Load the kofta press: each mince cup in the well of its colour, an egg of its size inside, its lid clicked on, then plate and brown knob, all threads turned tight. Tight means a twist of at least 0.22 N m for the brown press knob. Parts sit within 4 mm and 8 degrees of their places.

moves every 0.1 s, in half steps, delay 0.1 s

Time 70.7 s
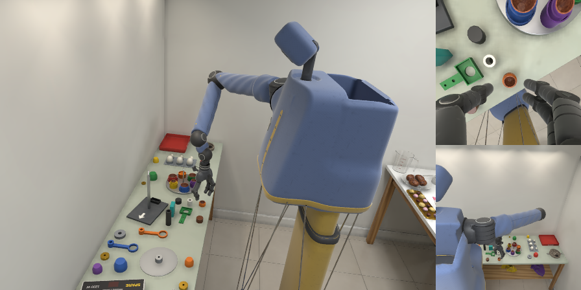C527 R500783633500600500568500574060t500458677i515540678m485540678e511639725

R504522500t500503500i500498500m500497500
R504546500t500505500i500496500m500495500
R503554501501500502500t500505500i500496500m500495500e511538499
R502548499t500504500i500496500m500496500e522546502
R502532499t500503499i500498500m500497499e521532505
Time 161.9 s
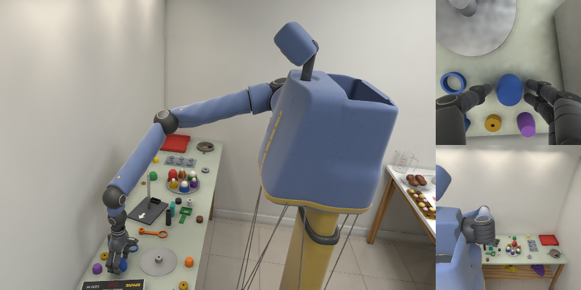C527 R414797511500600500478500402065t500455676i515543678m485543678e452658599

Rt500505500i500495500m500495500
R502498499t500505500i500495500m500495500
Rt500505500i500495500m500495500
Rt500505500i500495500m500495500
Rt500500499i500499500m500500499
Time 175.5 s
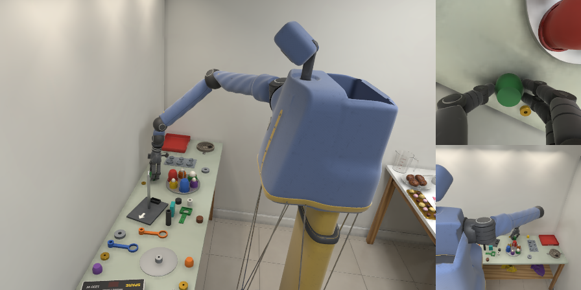C527 R417797696488599495538500407051t500462677i515535678m485536678e506637723

Rt500515496i500490497m500489497
Rt500525492i500483495m500482495
R501492497t500527492i500481495m500480495
R501474497i500481495m500480495
R504450498t500525492m500479495
R515422499500492500500
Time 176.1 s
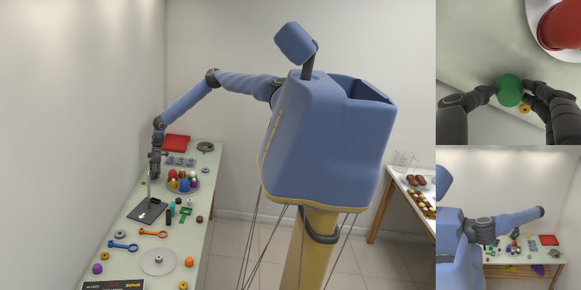C527 R417794696488599495538500407047t500465676i515534678m485535678e507636723

R529404498500482500500
R549404503499468498500e546448534
R567416506499456498500
R578438510499446498500
R587462514501440497500e574494535
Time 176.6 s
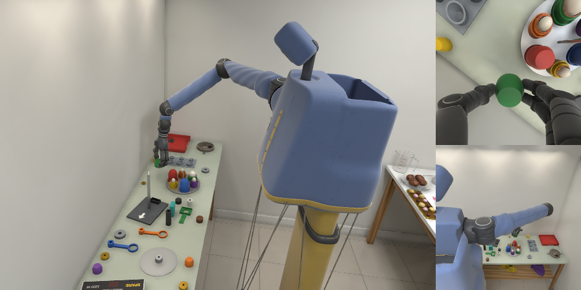C527 R429771697489599492562501421047t500465676i515534678m485535678e521622733

R590476514501438497500
R590484514499438498500
R588488511499438498500
R592492506499438498500e566508521
R590492498500438500500
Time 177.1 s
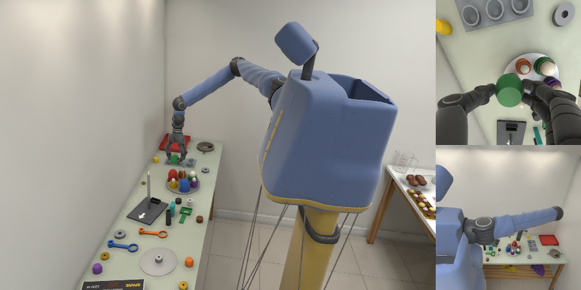C527 R454766701496599488595500470047t500465676i515534678m485535678e542620742

R592494493500438500500
R588494481501438497500
R582500475501440497500
R560522476499454498500
R539544483499472498500
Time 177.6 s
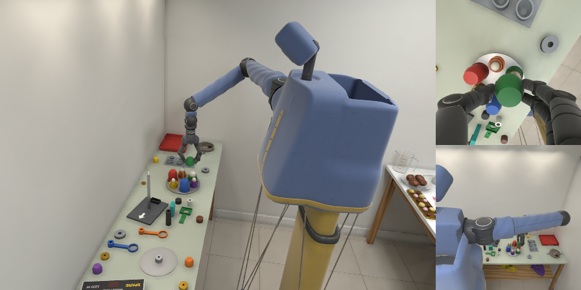C527 R477766697503599488596500527047t500465676i515534678m485535678e557621746

R519542489500486500500
R507524496500496500500
R504508498
hold
R503496496
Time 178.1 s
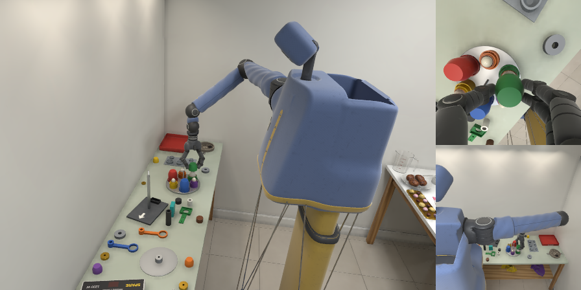C527 R481774696505599488593500536047t500465676i515534678m485535678e555623746

hold
hold
hold
hold
R503520496
R502544495
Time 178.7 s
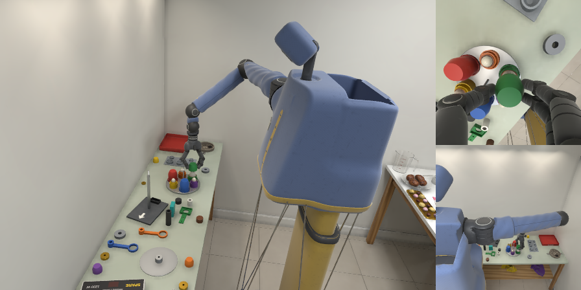C527 R480775696505599488594500535047t500465676i515534678m485535678e555623746

R501546497
R502536499e488524495
R504524498e494520497
R504512498e494514497
R501502497
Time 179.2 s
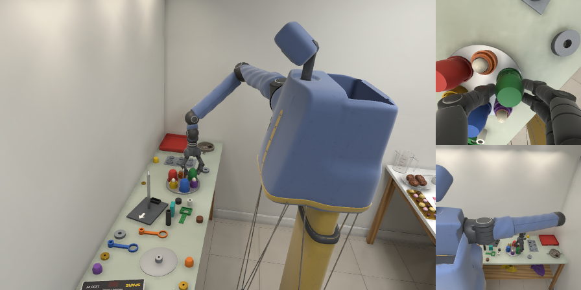C527 R481786695505599488594500535047t500465676i515534678m485535678e550628744

hold
hold
R502506499
R502514499
R502518499
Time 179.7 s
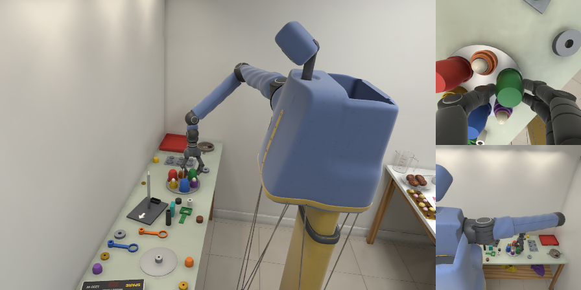C527 R481786695505599488594500535047t500465676i515534678m485536678e549629744

R502522499
R502522499
hold
R504510498
R504502500
